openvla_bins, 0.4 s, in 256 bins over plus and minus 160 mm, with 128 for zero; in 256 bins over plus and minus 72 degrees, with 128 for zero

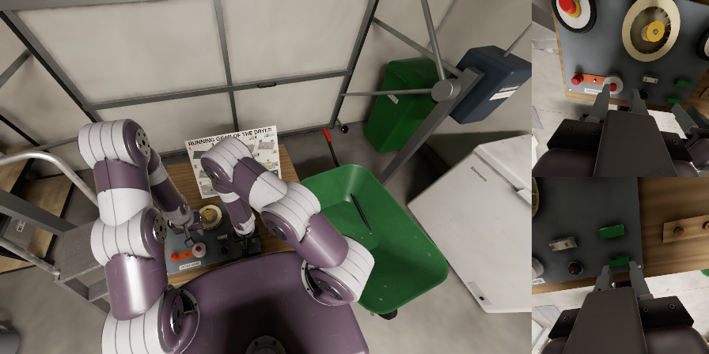R -75 259 826, 0 57 82, 97 -20 14, 33. L -274 217 781, 0 58 82, 97 -20 14, 36. Base. Camera 897, 0 -58 -82

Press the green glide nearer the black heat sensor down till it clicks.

147 89 81 128 128 128 165 128 128 128 128 128 128 147 128 128 128
